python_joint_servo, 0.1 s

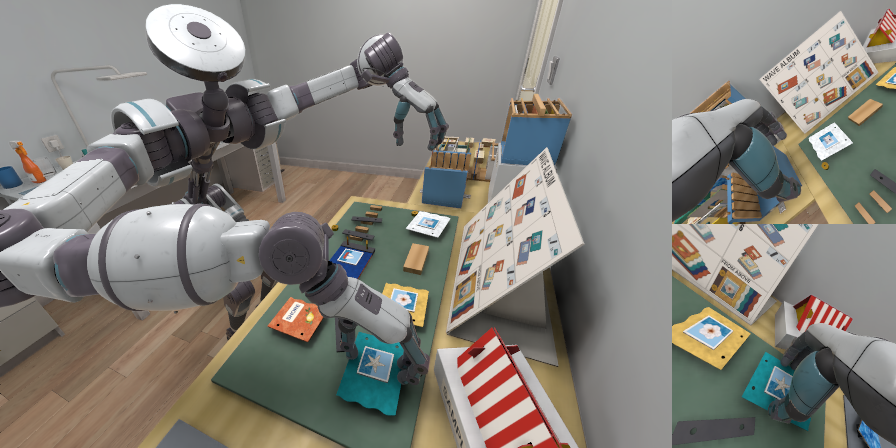R joints 123 52 -86 91 72 -58 26, 893 -274 44, -1 -2 -100, 96 28 -2, 68, tips 21 13 153, 30 99 154, 6 105 154. L joints 150 66 -95 121 75 -80 59, 700 277 230, 1 1 -100, -100 -4 -1, 77, tips 21 -9 153, 30 -106 154, 6 -106 155. Torso joints 273. Camera 1048 -542 506, -54 65 -53, 80 60 -7
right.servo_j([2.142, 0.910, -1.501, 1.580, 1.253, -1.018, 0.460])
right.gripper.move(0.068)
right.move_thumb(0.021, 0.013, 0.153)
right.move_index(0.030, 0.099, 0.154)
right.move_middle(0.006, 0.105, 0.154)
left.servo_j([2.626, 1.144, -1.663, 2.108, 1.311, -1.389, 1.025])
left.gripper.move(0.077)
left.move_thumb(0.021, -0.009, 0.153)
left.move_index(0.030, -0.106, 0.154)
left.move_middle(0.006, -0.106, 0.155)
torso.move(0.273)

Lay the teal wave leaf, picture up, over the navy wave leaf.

right.servo_j([2.146, 0.908, -1.498, 1.577, 1.260, -1.027, 0.455])
right.gripper.move(0.053)
right.move_thumb(0.022, 0.026, 0.152)
right.move_index(0.030, 0.094, 0.154)
right.move_middle(0.006, 0.101, 0.154)
left.move_middle(0.006, -0.107, 0.155)
